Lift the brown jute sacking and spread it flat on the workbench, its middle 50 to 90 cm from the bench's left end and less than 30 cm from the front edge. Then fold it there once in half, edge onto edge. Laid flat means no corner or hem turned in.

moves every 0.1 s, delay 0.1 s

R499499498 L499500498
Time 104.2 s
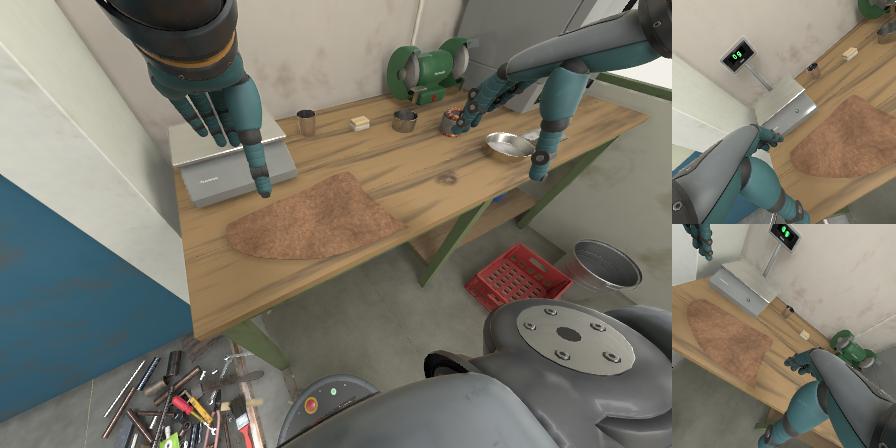C551 R552539316500600500455500589096t515488623i521606624m504606625r487607622l472604602e604525256 L474540310500600500545500411096t515512623i521394624m504394625r487393622l472396602e427504253

Lm500502500
R500500499 Li498500500m500519499r500511501l500502501
R500500499 L500499499i496500500m500544485r500542494l502524507
Li495500500m502556462r502564467l506554496
Lm502543456r503553448l507562468
Li498500500m502519467r502525453l504539454
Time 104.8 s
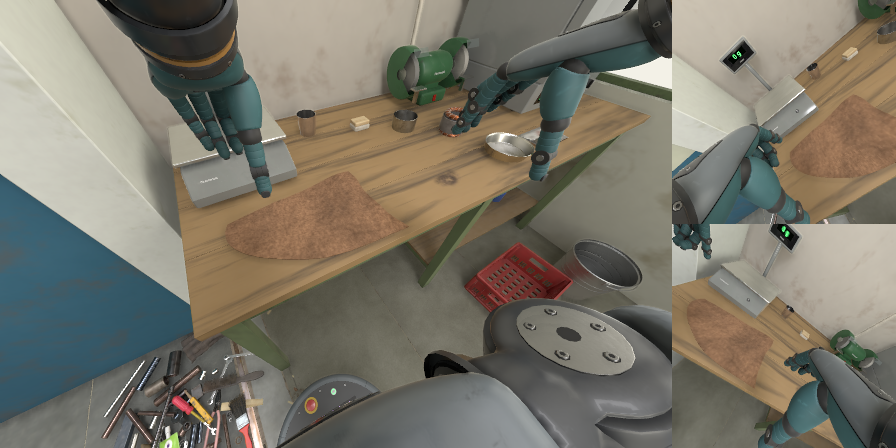C551 R552539316500600500455500590096t515488623i521606624m504606625r487607622l472604602e604525256 L474540310500600500545500411076t515512623i517395624m505446601r488448604l476435606e427504253

Lr501504475l501512464
Lm500501494l501500483
Lm500500496r500499497l501500495
Rm500498500 Ll501500496
Ri498500500m500481499r500489501l500498501 Lr500500499l500500498
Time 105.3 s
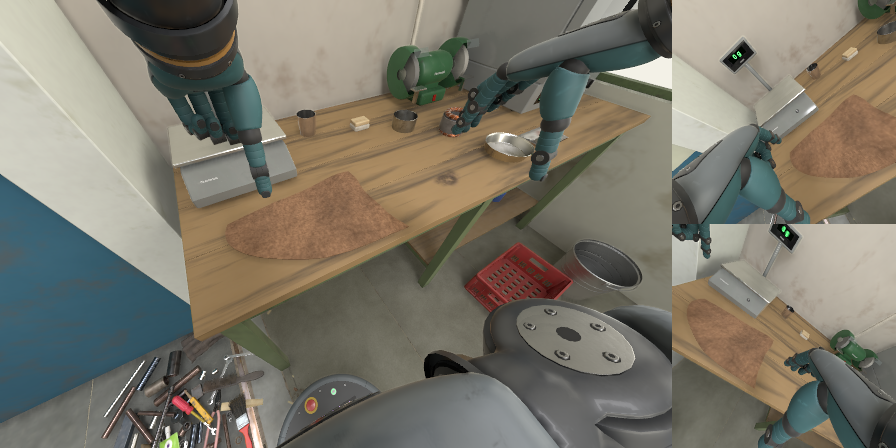C551 R552539316500600500455500590096t515488623i521606624m504606625r487607622l472604602e604525256 L474540310500600500545500411072t515512623i516395624m506456576r490460567l479461561e427504253

Ri496500500m500456485r500458494l502476507
Ri495500500m502444462r502436467l506446496
Rm502457456r503448447l507438468
Ri498500500m502481467r502476454l504461454
Rr501496475l502487462
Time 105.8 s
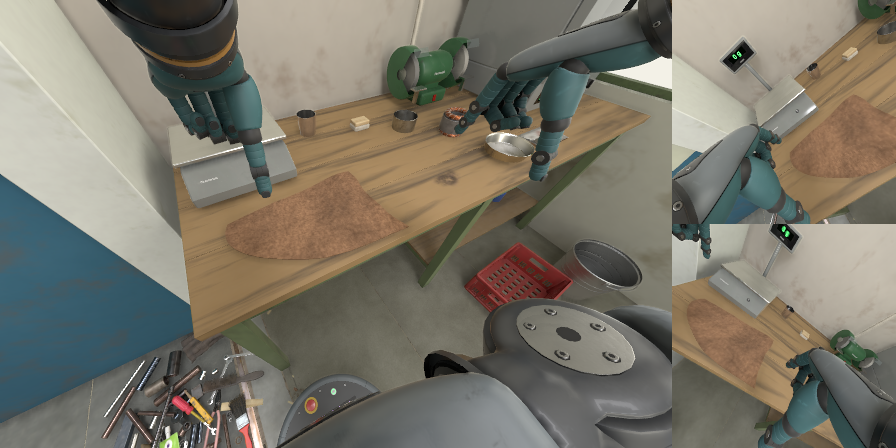C551 R552539316500600500455500590072t515488623i516604624m506545586r490540581l478542588e604525256 L474540310500600500545500411072t515512623i516395624m506456575r490460566l478461560e427504253

Rm500499493r500500493l500501484
Rt500501500i499500500m500500496l501500495
R499501500501500500500r500500498 L498501499500501500500t500499500i500501500
R497502502502500501500t500503501l501500498 L497502500500502500500
R494505505504500502500i500498501 L496504502500504501500t500498500i500501500
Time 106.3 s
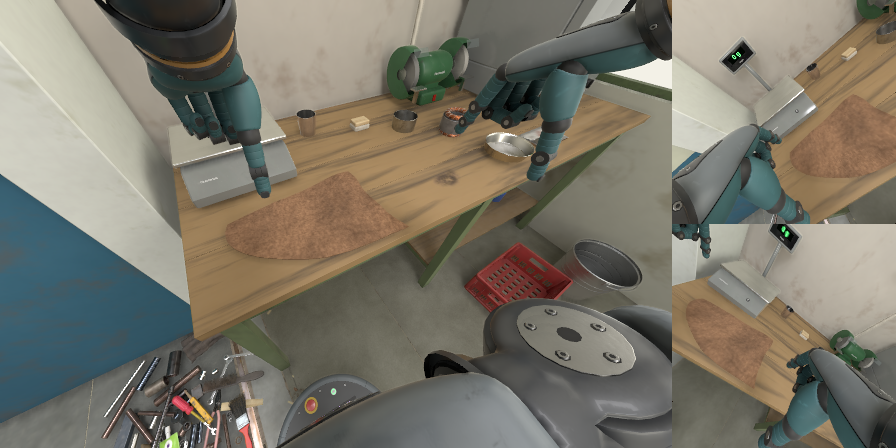C551 R552540316500600501455499590071t515489623i515605624m506544575r490540567l479539561e604526256 L473540310500600500544500410071t515512623i516396624m506456575r490460566l478461560e427504253

R492509510506500503500t500503501i500499500l500500499 L494507504500506502500t500497501i500503501
R490512514508500504500t500504501i500496502 L491510506499509502500t500495501i500505501
R488515516510500504500t500506501i500496501 L490511507499511502500
R488516517510500505500t500515502i500486503m500500498r500501498l500500498 L489511507500511502500t500496501i499504501
R488516517510500505500t500504500i500496500m500500499r500501500l501500500 L489511507500511502500t500488502i500513502m500500498r500500498l500500499
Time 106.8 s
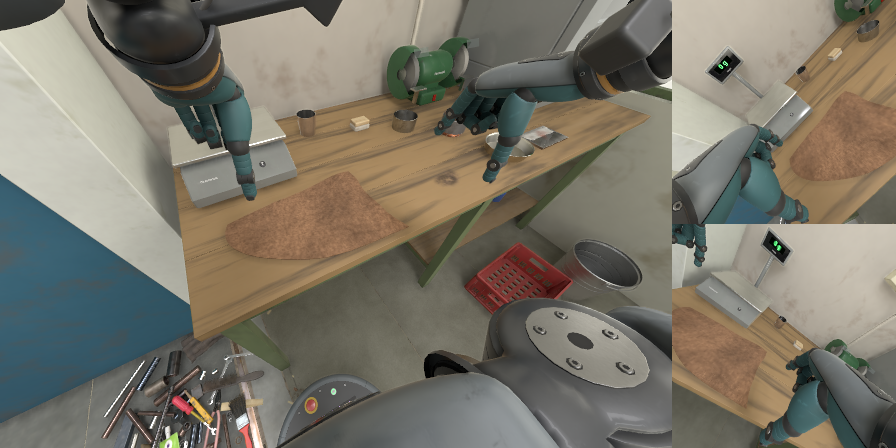C551 R546546325493599514456484588061t515495625i515599626m506544575r490540566l479539560e606530256 L469545313496600499529500404063t515506624i516401625m506456575r490460566l478461560e422508254

R487516518510501505500t500501499i500502499 L489513508500511502500t500497500i500504500m500500499r500500499l501500500
R486516520508502504500t500498499i500507498m500500501r500500501l500500501 L489515509500512503500t500497499i500503499
R484517522505504503500t500501499i500500498 L488516509500513503500t500501499i500500499m500500501r500500501
R482518525502507503500t500503500i500499499 L486519510500514503500t500497500i500503500
R481519527500509502500t500513501i500494501m500500498r500500498l500500498 L485522511500516503500t500495500i500504500
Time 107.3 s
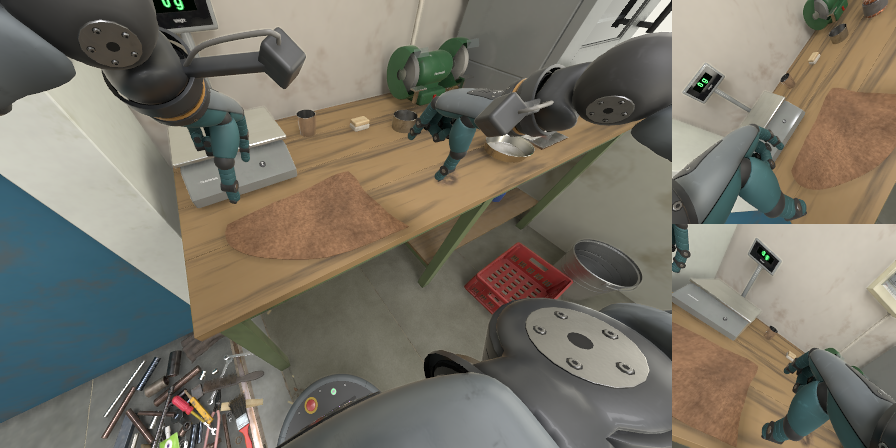C551 R538556337487595528462469587052t515501625i515592627m506544574r490540566l479539560e606533260 L463553319491600500506500400053t515501624i515408625m506456574r490460566l479461559e416515254

R481519529498511501500t500502500i500505499m500499500r500499500l501500500 L484523512500517504500i500504500
R481519530497512501500t500503500i500500499 L484523512501516504500t500496500i500504500
R481519531496512502500t500500499i500498498m500500501r500500501l500500501 L485524512501516504500i500501500e490517498
R481519530496512502500i500494499e466548552 L485524511501516503500t500489500i500511500m500500499r500499499l500500499
R482519527496513502500t500503499i500493499 L486522510501516503500t500498500i500503500m500501500r500499500l499500500
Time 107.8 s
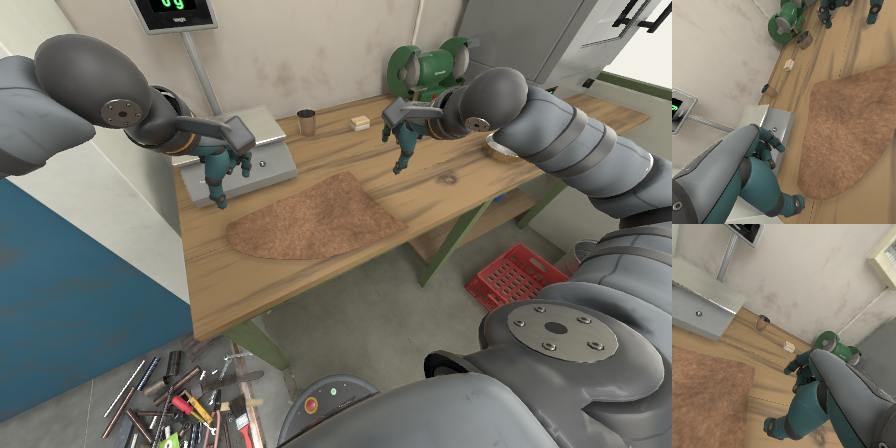C551 R528567354488596524482474595045t515507625i515589626m506543574r490540566l479539560e597548290 L454566327484599504475500403045t515495625i515413625m506456574r490460566l479461560e409526253

R483518524497514502500t500504500i500497500 L486521509502514503500t500497500i500503500l499500500
R484518522496515502500i500496500 L488520508502513503500t500498500i500503500l500500501
R485518521496515503500t500506500i500494500 L488519508502512502500t500488499i500513499m500500498r500500498l501499499
R486518520496516504500t500517498i501482498m500500497r500500498l501501498 L489519507502511502500t500497500i500502500m500499500r500501500l501500500
R487518520496516504500t500503500i500497500m501500500r499500500l501500500 L489519507502511502500t500496500i500504500
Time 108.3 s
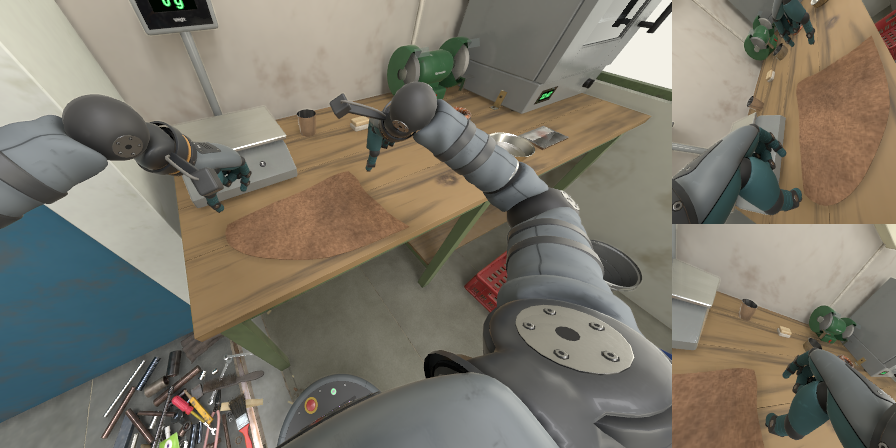C551 R519578368489598518511483598034t516513624i515581625m506544574r490540566l478539560e579563307 L447578333481598511451500413028t515484624i515425625m506457573r490459565l479461559e405535252

R487518519497516504500t500505500i500494500r500500499 L489518507501512502500t500501500i500497500
R487519519498516505500t499495501i499505501m500500502r500500501 L489518507502512502500
R488519520497516505500i499500500 L490519507502511502500i499500500
R488518520497517505500t500499500i500501500 L489519507502511502500t500498500i500502500
R487518519498517506500t500501500i500499500 L490518507502511502500t500492499i500508499m500500499r500499499l500500499
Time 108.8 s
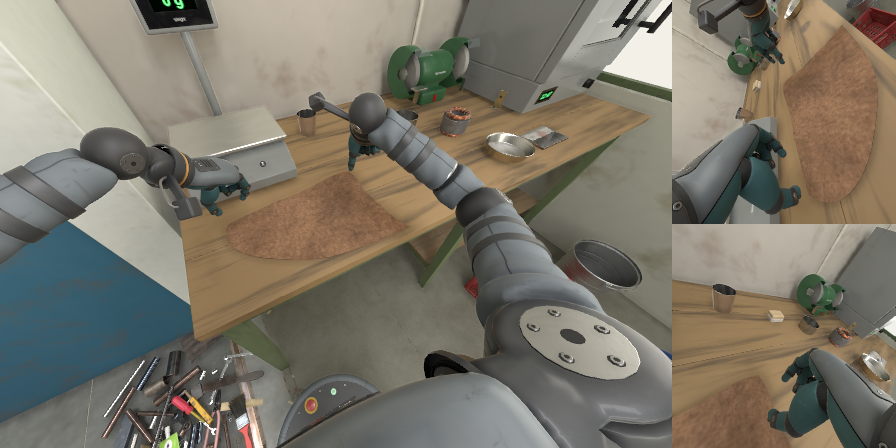C551 R512589380485598515542493590028t515517624i515576625m506544574r490540566l479539560e562569314 L441589338480596518433500426029t515484624i515424625m506456574r490460566l479461560e404544253

R488517517499515505500t500504500i500496500 L490517507502510502500t500497500i500502500m500501500r500499500l500499500
R490515515499513505500t501509499i501492499m500500498r500500498l500500498 L491515506502510502500t500490499i501509499m500500498r500499499l500500499
R492510512500510504500t500503500i500497500m500500499r500501500l500501500 L493511504502508501500t500502501i500497501m500500501r500500501l500500501
R494506507500507502500t500499500i500502500m500500501r500500501l500500501 L496507501501505500500
R497503502500504501500m500500501r500500501l500500501 L498503500
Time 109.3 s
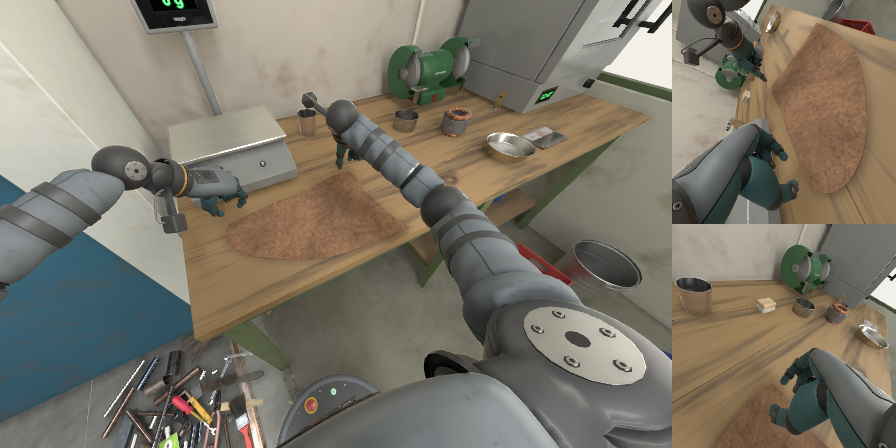C551 R507597389481597516564500577019t515523624i516571625m506544573r490540565l479539559e548571316 L437597342481595524421500439020t515477624i516429625m506456573r490459566l479461559e406551254

L499501499
hold
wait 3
L499499497
R499499497
hold
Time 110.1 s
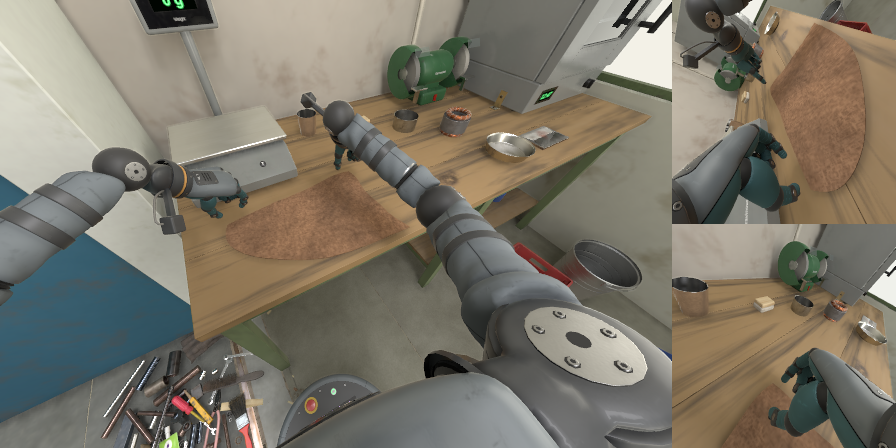C551 R506598389480597517566500576024t515520624i515574625m506544574r490540566l479539560e546571316 L436598342482595524420500440025t515481625i515425626m506456574r490460566l479461560e406552254

R500499498
hold
hold
R500502499 L500503498
R500507499500502500500 L500507498e502502503
R500513499500504500500 L500513499e502502502
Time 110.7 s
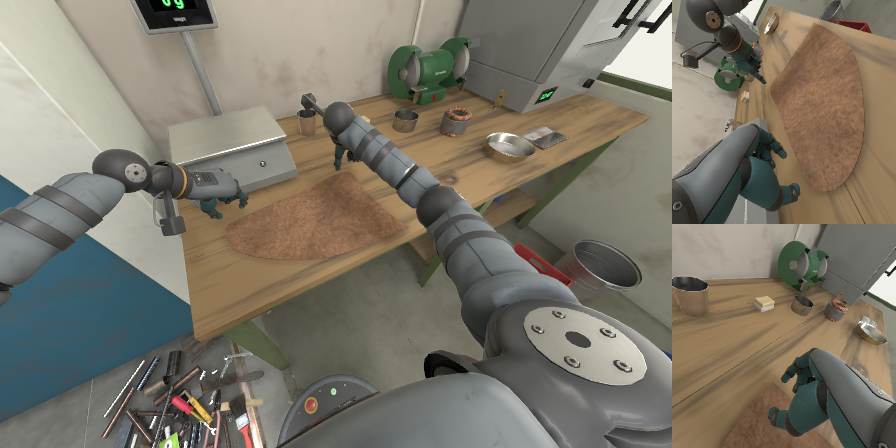C551 R506598389480597517566500575024t515520624i515574625m506544574r490540566l479539560e546571316 L436599341482595524420500440025t515481625i515425626m506456574r490460566l479461560e405552254

R500518499501505500500 L500518500e503508502
R500519499501504500500 L501520499
R500518499500503500500 L501519499
R500515498 L500515498
R500510498 L500511498
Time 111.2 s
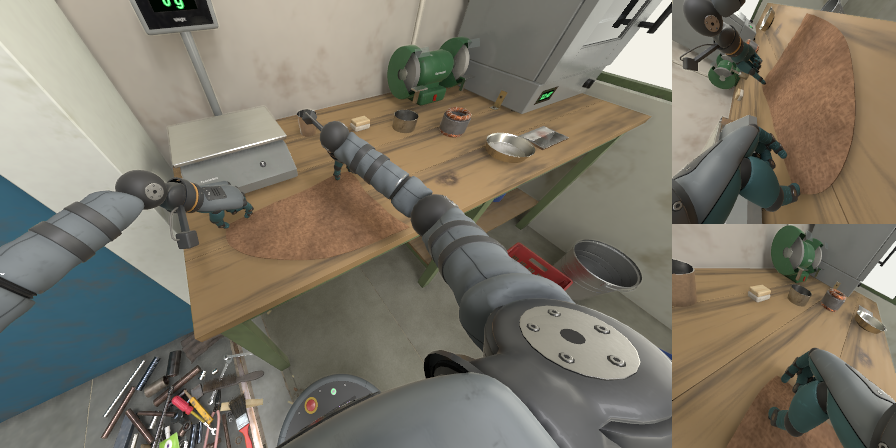C551 R506609389482597518571500570024t515520624i515574625m506544574r490540566l479539560e544575315 L437609342482595524420500440025t515481625i515425626m506456574r490460566l479461560e406556254

R500506499 L499506498
R500503499 L500504498
R500502498
hold
Lt500500499i500501499
hold
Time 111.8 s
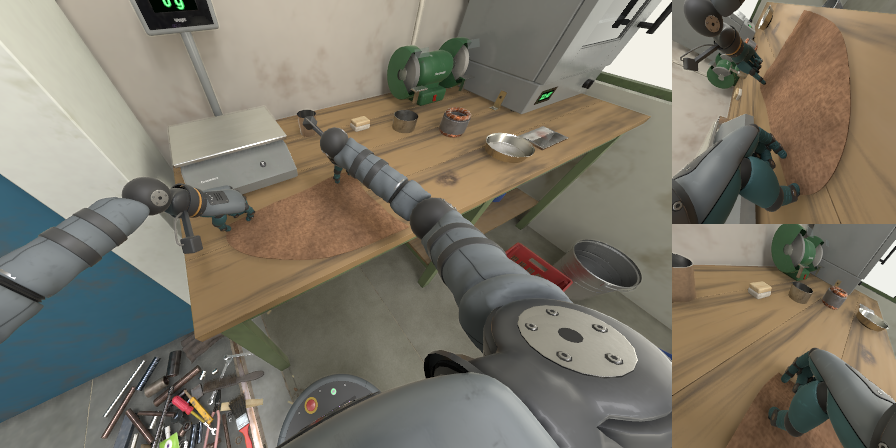C551 R506611390482597519571500570024t515520624i515574625m506544574r490540566l479539560e544576315 L437611342482595525420500439025t515481624i515425625m506456574r490460566l479461560e407558255

Lt500499499
L500502499t500498500
Rt500501500i499500500 Lt501494500i501505500m500500499r500500499l500500499
R499503498t500502500i500499500 L500503499t501490499i501509499m500500497r500500497l501500497
R498503497t500506499i500495499m500500499r500500499l500500499 L501503500t501489499i501511499
R498503496t501510499i501490499m500500497r500500497l501500497 L502503500t501490498i501510498m500500497r500500497
R497503496t501511498i501489498 L503503500500500501500t501493499i501509499m500500497r500500497l501500497
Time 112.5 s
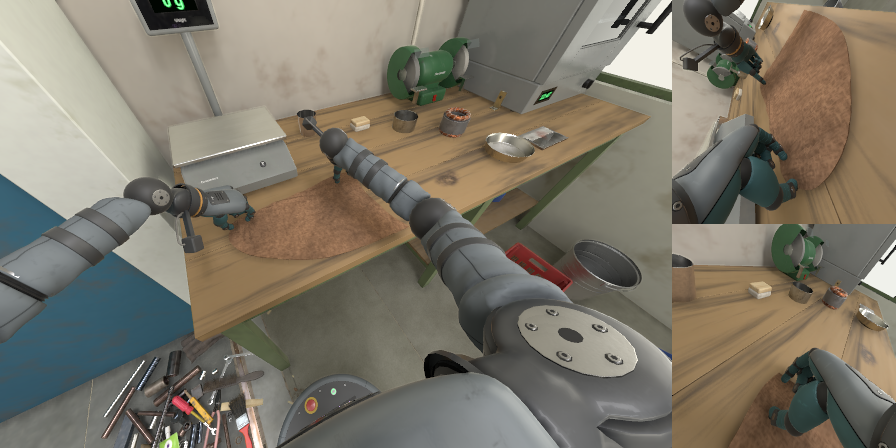C551 R506611390482596519571500570023t515521624i515574625m506544574r490540566l479539559e544576315 L437611343482595525420501439014t515473623i516431624m506456572r490460564l479461558e407558255

R497502495t501510498i501491498m500500497r500500497 L503502500t501494499i501507499m500500497
R497502495t500509499i501493499m500500497r500500497l501500497 L503502500i500506499m500500497r500500497
R498502496m500500497 L503502500t500496499i500506499m500500497r500500497l500500498
R498501496i500496500m500500497r500500497 L503502500t500496499i500505499m500500497l500500498
R497501495t500506499i500496499m500500497r500500497l500500498 L503502500m500500497r500499497l500500498
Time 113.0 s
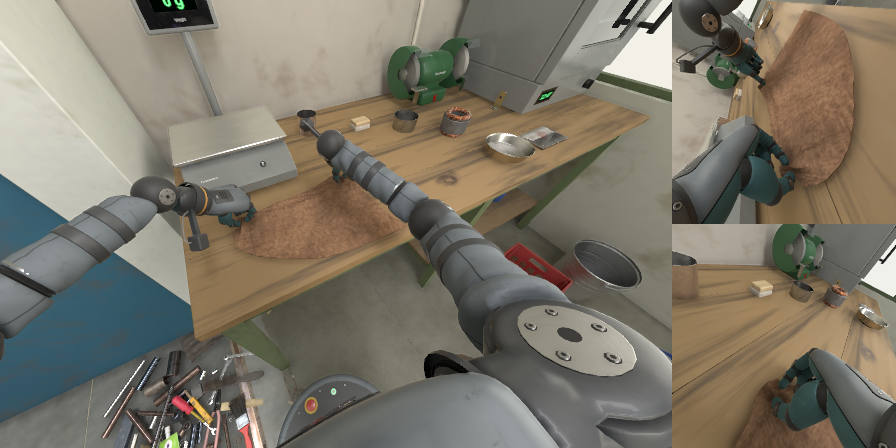C551 R504611388481597519571500570005t516533623i517561623m506544569r490540561l479539555e544577314 L439611344481595525420500439002t516465622i516440623m506457567r491460560l479461554e408558257

R497501496i500496499m500500497l500500498 L503502500t501497500i501504500m500500497l500499498
R498501496t499504499i500496499m500500497r500501497 L502501500t500496500m500499498
Rm500500497l500501498 Li500503500r499499499
Rt499503500i500497500m500501498 L501502498t500495499i500504499m500498499l500499499
Ri500497500r499501499 Lt500494499r499499499
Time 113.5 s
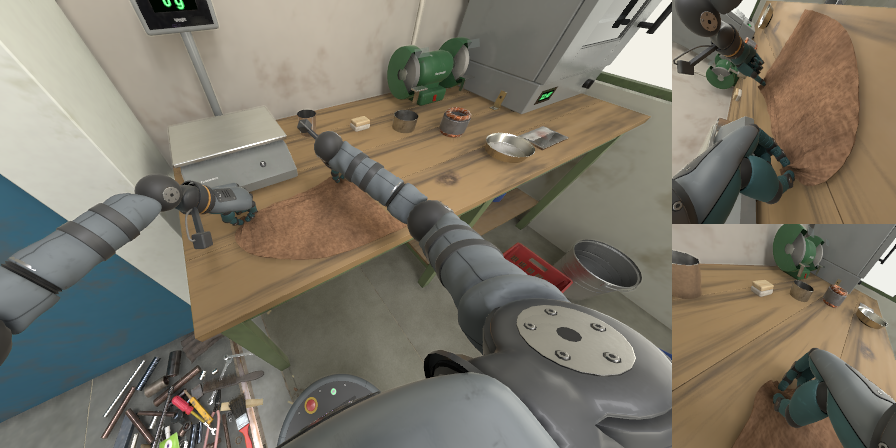C551 R503611387482597519571500570000t517538622i517558623m506544564r491540557l479539552e543577314 L440611345481595525420500439000t516463622i517443623m506456563r490459557l479460552e409558257

Rt499504499i500496499m500501499l500501499 Li501505499r500499499
Rt499505499i500495499r499502499 Ll500499500
Lt501494498r500499499
Ri501495499l500501500 Lt501493498i501506498
Rt499506498i501494498
hold
L500502498
R500499498 L500500498
R500495498 L500496498
R500489498e500492504 L501489498
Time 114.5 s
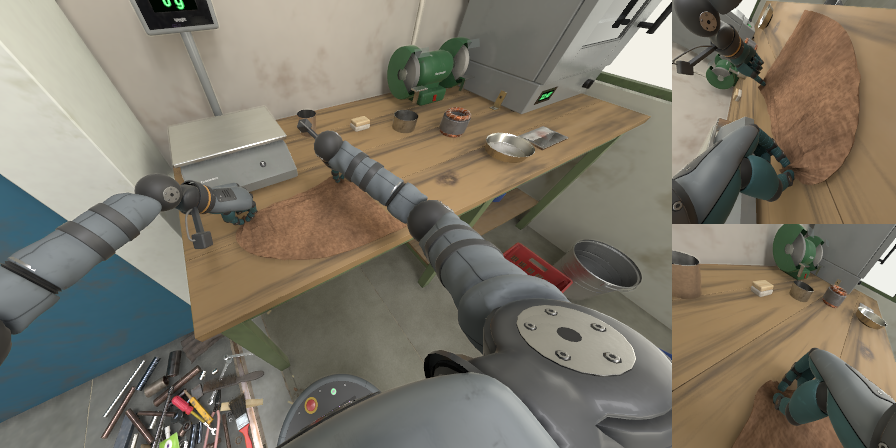C551 R503611387482597518571500570000t517539623i516557624m507545562r490543556l478542551e543577314 L440611345481595525420500439000t516462623i516444624m506455562r490457556l478458551e409558257

R501481497500498500500 L501482498500499499500
R503474495500495499500 L501475495500499497500
R505470493499492499500 L502470493500499495500
R506466490498488498500 L503467492499498493500e495486495
R507464488498485497500 L504464490499498491500
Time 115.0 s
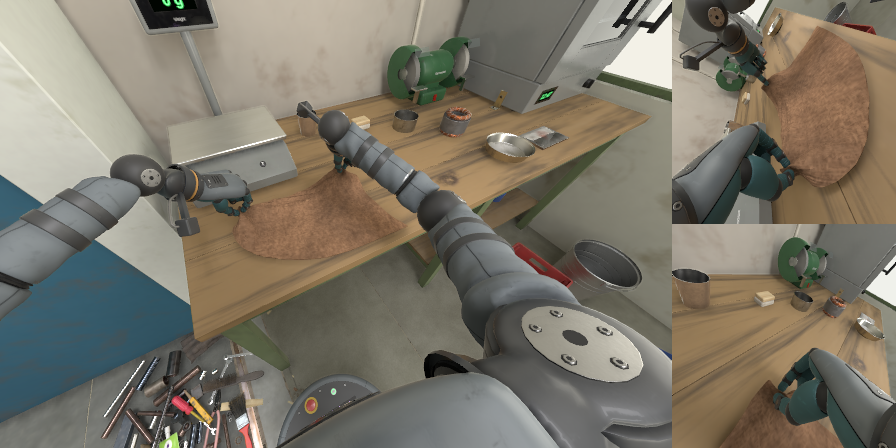C551 R505599384481597515564500577000t517539623i516557624m507545562r490543556l478542551e547573316 L441599343486596524422504438000t516461623i516444624m506455562r490457556l478458551e407553256

R508463487498484497500 L503463489499498490500
R509463486498483497500 L503462489499498490500
R509462485499483497500 L505463488499499490500
R510461484499483497500 L506462487499499490500
R512460482499484496500 L507461486500498491500i501507498e496487494
